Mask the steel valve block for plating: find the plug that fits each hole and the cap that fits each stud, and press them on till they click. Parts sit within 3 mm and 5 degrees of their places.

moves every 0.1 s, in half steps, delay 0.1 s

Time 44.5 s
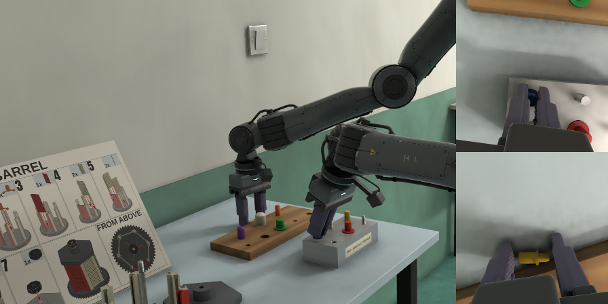C512 R507624594500600500580500560039e591543577 L538611536472591530573500568022e593559441

R500502500500500500461
hold
R498500503 L499498502
R490496510 L500482500
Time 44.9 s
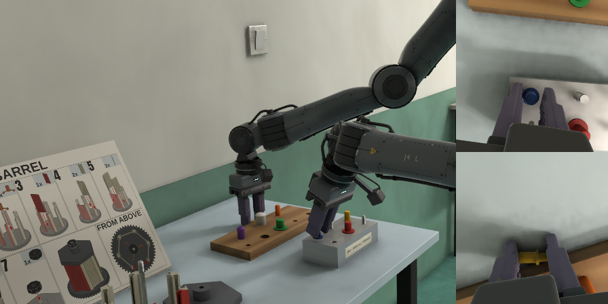C512 R507624594501600500580500560033e590543577 L538611536472592529573500568022e594560442

R481494518 L503464500
R476498522 L503452500e524508524
R480504520 L500448500
R487504510 L498456499500500500500
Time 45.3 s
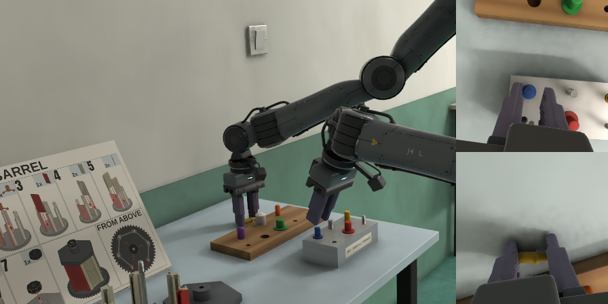C512 R502624598501600500580499560033e583536581 L539600536472591530573500568022e599561448

L501466498
R500500500 L501482498
hold
R500500500
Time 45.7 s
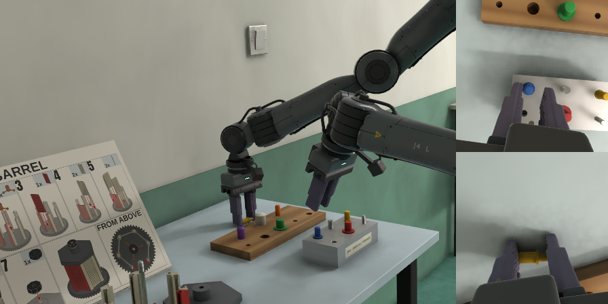C512 R502624599501600500580500560033e582534581 L539597536472591530573500568022e603562453

hold
R500500500500500500512
R500500500
hold
hold
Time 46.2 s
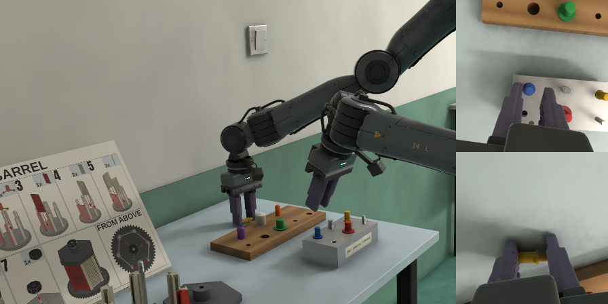C512 R502624599501600500580500560045e583535581 L539597536472591530573500568022e603562453

R500496500
R502476501
R503460500499494502500
R506466499499470502500
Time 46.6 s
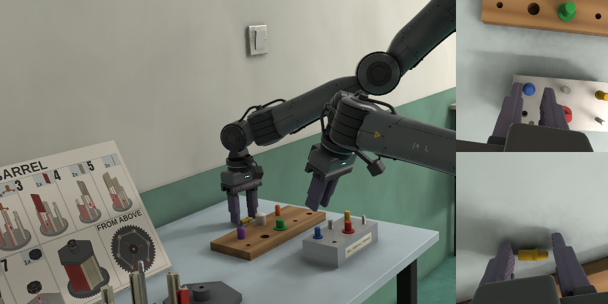C512 R502621599500600500580500560045e586538580 L539597536472591530573500568022e603562453

R507478501497444500500
R507484501496430502500
R507484501498424503500
R512482501499424502500
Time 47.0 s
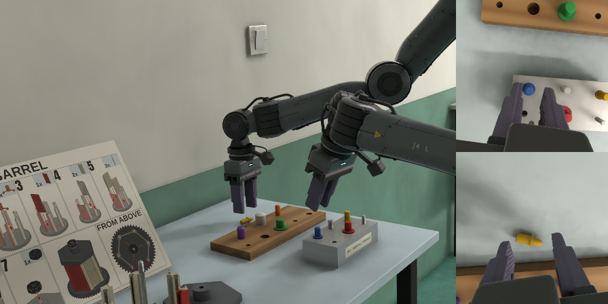C512 R503616599499600498547502588045e591543582 L539597536472591530573500568022e603562453

R512482501499424502500
R512484501502424501500
R510486503502424501500
R510490503503426500500
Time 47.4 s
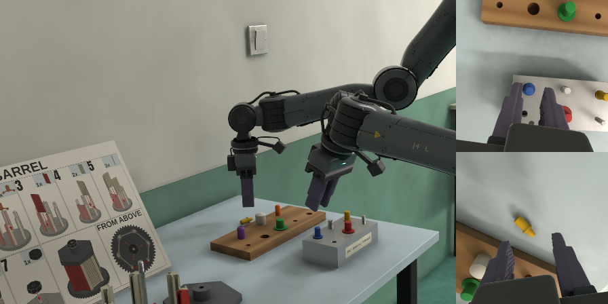C512 R506612599499600498489501599045e595545585 L539597536473591530573500568022e603562453

R510496503503432500500
R509518502501458498500
R507536501500484500500
R506526499
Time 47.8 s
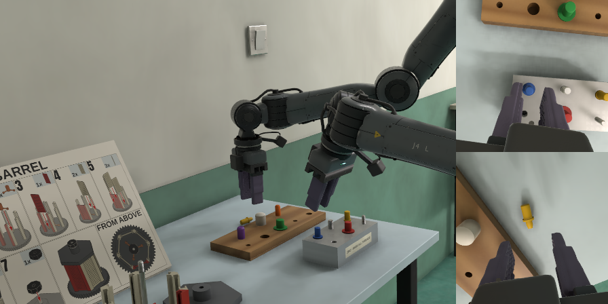C512 R508614600500600500451500587045e595545587 L539597536472591530573500568022e603562453

hold
R499500502500502500500
R497500500
hold
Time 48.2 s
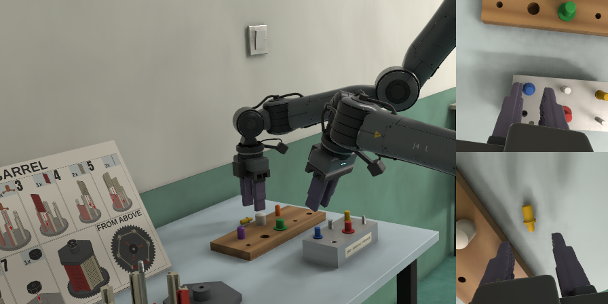C512 R508616600500600500450500587045e595545587 L539597536472591530573500568022e603562453

R501502498500500500475
R500508500
R498516499
R498524499
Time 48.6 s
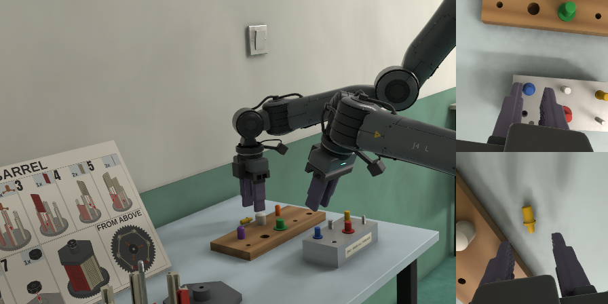C512 R508617600500600500450500587045e595545587 L539597536472591530573500568022e603562453

R498530499
R498528499
R497522500
R499512502
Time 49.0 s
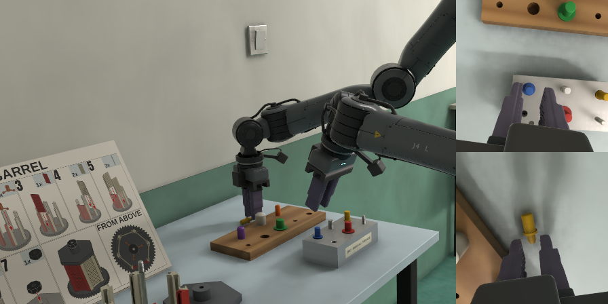C512 R507624599500600500450500587020e593543588 L539597536472591530573500568022e603562453

R500504500
hold
hold
R500500500500498500480
hold
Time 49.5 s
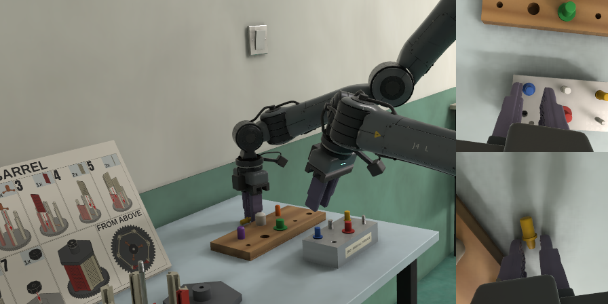C512 R507624599500600500450500586020e593543588 L539597536472591530573500568022e603562453

hold
hold
hold
hold
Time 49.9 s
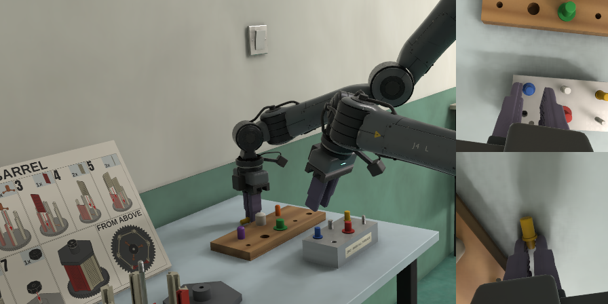C512 R507624599500600500450500586008e593543588 L539597536472591530573500568022e603562453

R500496500 L500498500502498501500
R497482500502500504500 L495494504507494501500
R496466502506498512500 L488490503516490499500
R495460504509494527500 L481484505524484498500
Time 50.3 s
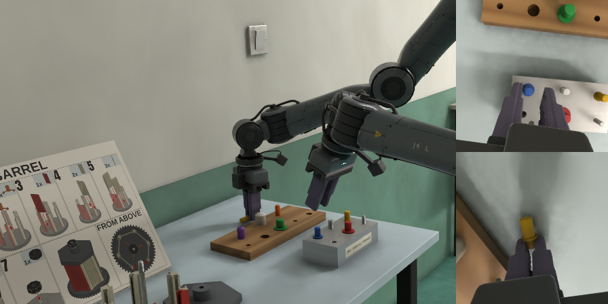C512 R507621599497600501449498586007e596546588 L538596537471590532571497571022e603562450

R493458499514490541500 L478480508530480498500
R496460489513484548500 L477480510532480497500
R498464476510478549500 L475478509534480496500
R505470458506474548500 L473476509535480494500
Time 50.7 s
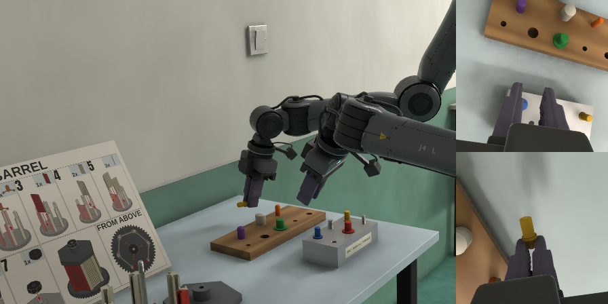C512 R506612598466594508446474580007e616556591 L533592538467582547560479577022e605562446

R509474443502468547500 L474474510536482493500
R513476434494462543500 L475476509535482491500
R517476430489458537500 L475478509535484491500
R519474426484454531500 L476478512536484490500
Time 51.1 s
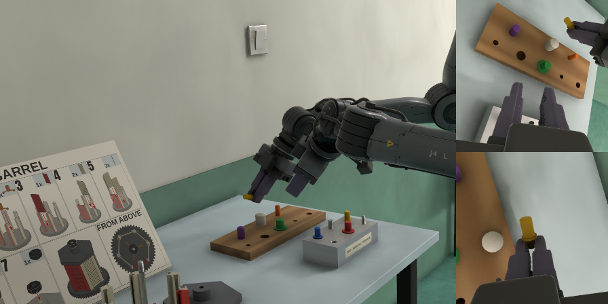C512 R509606585438578494439456566007e634560593 L527586540463569563547455576022e611563448

R523474424480452525500 L479482511536486490500
R527476422476452517500 L482488514529488492500
R529476421474452510500 L486496515522492492500
R530474422472454503500 L488508521514496495500
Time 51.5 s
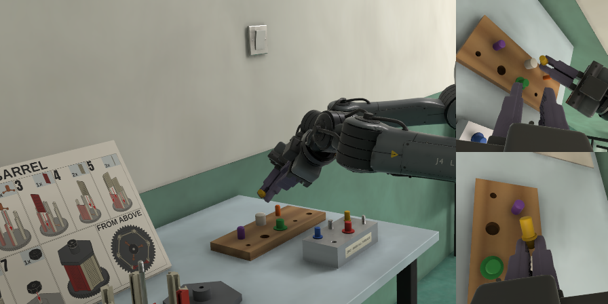C512 R514601569434564460426454549007e636560595 L523583543461555574536435567022e614563451

R531472425473456499500 L492516527
R525474438481470495500 L496518525
R512476456490484497500 L500516520
R504484475 L503510510
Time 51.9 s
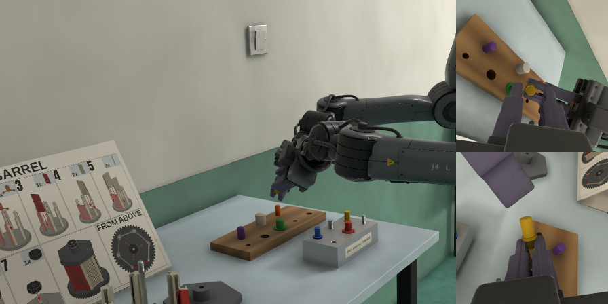C512 R521594553449555434414462534007e630559596 L521587548460552576534432565022e613563455

R502494491498498499500 L500504503
hold
hold
hold
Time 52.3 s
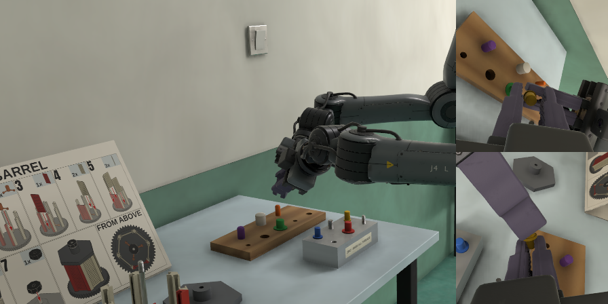C512 R521593552450555433414462534007e629559596 L521587549460552576535432565022e613563455

hold
L502502501499498502477
L502504504498498503500
L503504502
L500502500
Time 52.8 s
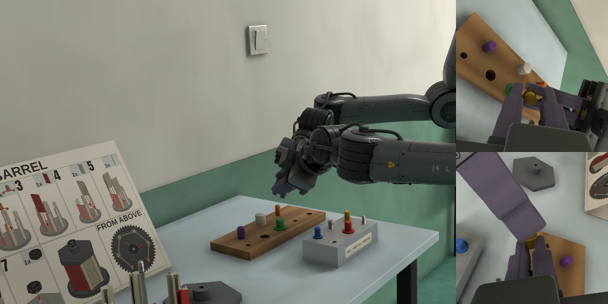C512 R521593552450555433414462534007e629559596 L521588549459552575535433566014e614563455

hold
L500500500
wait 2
R500500500500500500519
hold
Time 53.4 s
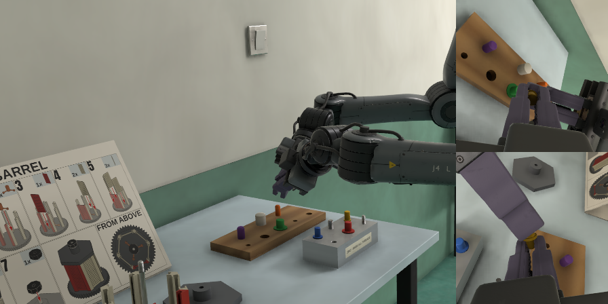C512 R521593552450555433414462534007e629559596 L521588549459552575535433566010e614563455

hold
hold
hold
hold
R503504512 L502498494497500500500
